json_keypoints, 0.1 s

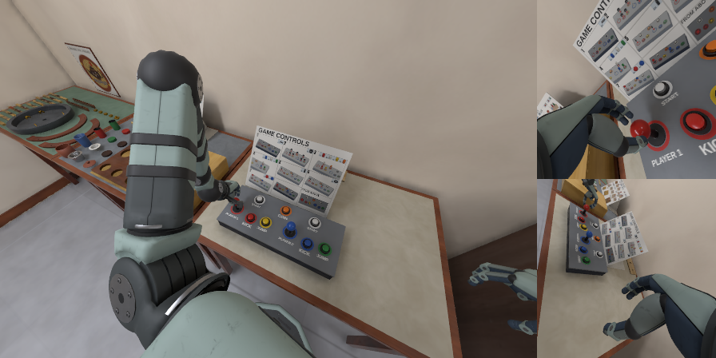R 392 -257 1133, 0 0 -100, 65 76 0, 53, tips 13 6 105, 20 72 105, 5 72 105, -8 34 55. L 362 393 933, 0 0 -100, -91 -41 0, 34, tips 17 -15 105, 20 -63 105, 4 -62 106, -8 -36 47. Base. Head 36 49. Camera 117 46 1519, 53 38 -76, 59 -81 0
{"right": {"points": [392.4, -257.5, 1252.8, 368.7, -285.0, 1132.7, 415.9, -229.0, 1132.9], "thumb": [12.7, 6.0, 104.5], "index": [20.0, 71.7, 105.3], "middle": [5.3, 71.9, 105.2], "ring": [-8.2, 33.7, 55.1]}, "left": {"points": [362.8, 393.1, 1053.2, 337.8, 381.6, 933.3, 387.2, 403.7, 933.1], "thumb": [16.8, -15.5, 104.6], "index": [19.6, -62.8, 105.5], "middle": [4.3, -61.6, 105.6], "ring": [-8.2, -35.7, 47.0]}, "base": [0.0, 0.0, 0.000], "head": [0.630, 0.858]}

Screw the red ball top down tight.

{"right": {"points": [392.2, -258.1, 1252.8, 368.4, -285.5, 1132.7, 415.7, -229.5, 1132.9], "thumb": [12.6, 6.1, 104.5], "index": [20.0, 71.9, 105.3], "middle": [5.2, 72.1, 105.3], "ring": [-8.2, 33.7, 54.8]}, "left": {"points": [361.0, 395.7, 1090.3, 328.9, 378.9, 970.4, 392.6, 411.9, 970.2], "thumb": [13.7, -6.2, 104.6], "index": [19.6, -73.5, 105.4], "middle": [5.4, -71.8, 105.6], "ring": [-8.2, -35.0, 51.7]}, "base": [0.0, -0.1, 0.000]}
